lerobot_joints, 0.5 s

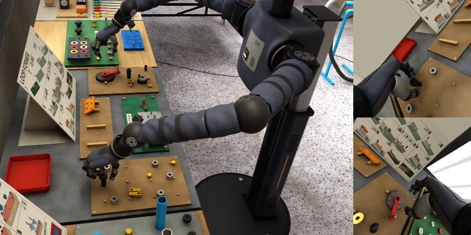R joints 94 64 -103 89 78 -45 23, 621 -367 112, 0 0 -100, 99 16 0, 42, tips 15 18 124, 24 75 125, 6 75 125, -10 40 66, -21 39 60. L joints 96 45 -122 74 98 -29 8, 674 293 46, 0 0 -100, -93 36 0, 39, tips 15 -20 124, 24 -74 126, 7 -74 125, -10 -40 66, -21 -39 60. Torso joints 709. Base. Camera 685 1109 890, -21 -77 -60, -97 21 8
{"right_j1.pos": 94.4, "right_j2.pos": 63.6, "right_j3.pos": -103.3, "right_j4.pos": 89.5, "right_j5.pos": 78.2, "right_j6.pos": -45.4, "right_j7.pos": 23.1, "right_grip.pos": 43, "right_thumb_x.pos": 15.1, "right_thumb_y.pos": 18.4, "right_thumb_z.pos": 124.0, "right_index_x.pos": 23.7, "right_index_y.pos": 74.9, "right_index_z.pos": 125.0, "right_middle_x.pos": 6.1, "right_middle_y.pos": 75.3, "right_middle_z.pos": 124.8, "right_ring_x.pos": -9.9, "right_ring_y.pos": 40.3, "right_ring_z.pos": 66.1, "right_little_x.pos": -21.4, "right_little_y.pos": 39.0, "right_little_z.pos": 60.0, "left_j1.pos": 96.4, "left_j2.pos": 44.8, "left_j3.pos": -121.7, "left_j4.pos": 73.8, "left_j5.pos": 97.8, "left_j6.pos": -28.6, "left_j7.pos": 7.6, "left_grip.pos": 40, "left_thumb_x.pos": 15.1, "left_thumb_y.pos": -19.9, "left_thumb_z.pos": 124.5, "left_index_x.pos": 24.3, "left_index_y.pos": -73.8, "left_index_z.pos": 125.9, "left_middle_x.pos": 6.6, "left_middle_y.pos": -73.6, "left_middle_z.pos": 125.3, "left_ring_x.pos": -10.3, "left_ring_y.pos": -40.2, "left_ring_z.pos": 65.6, "left_little_x.pos": -21.4, "left_little_y.pos": -38.7, "left_little_z.pos": 59.5, "t1.pos": 708.6, "forward.pos": 0.0, "left.pos": 0.0, "turn_left.pos": 0.0}

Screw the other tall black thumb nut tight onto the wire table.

{"right_j1.pos": 94.4, "right_j2.pos": 63.6, "right_j3.pos": -103.3, "right_j4.pos": 89.5, "right_j5.pos": 78.2, "right_j6.pos": -45.4, "right_j7.pos": 23.1, "right_grip.pos": 43, "right_thumb_x.pos": 15.0, "right_thumb_y.pos": 18.3, "right_thumb_z.pos": 124.0, "right_index_x.pos": 23.7, "right_index_y.pos": 75.1, "right_index_z.pos": 125.0, "right_middle_x.pos": 6.0, "right_middle_y.pos": 75.5, "right_middle_z.pos": 124.8, "right_ring_x.pos": -10.0, "right_ring_y.pos": 40.6, "right_ring_z.pos": 65.4, "right_little_x.pos": -21.2, "right_little_y.pos": 39.0, "right_little_z.pos": 60.1, "left_j1.pos": 96.4, "left_j2.pos": 44.8, "left_j3.pos": -121.7, "left_j4.pos": 73.8, "left_j5.pos": 97.8, "left_j6.pos": -28.6, "left_j7.pos": 7.6, "left_grip.pos": 21, "left_thumb_x.pos": 15.2, "left_thumb_y.pos": -28.4, "left_thumb_z.pos": 124.5, "left_index_x.pos": 23.5, "left_index_y.pos": -60.9, "left_index_z.pos": 125.9, "left_middle_x.pos": 6.6, "left_middle_y.pos": -64.4, "left_middle_z.pos": 125.4, "left_ring_x.pos": -10.3, "left_ring_y.pos": -40.1, "left_ring_z.pos": 65.6, "left_little_x.pos": -21.0, "left_little_y.pos": -38.6, "left_little_z.pos": 58.9, "t1.pos": 708.6, "forward.pos": 0.0, "left.pos": 0.0, "turn_left.pos": 0.0}
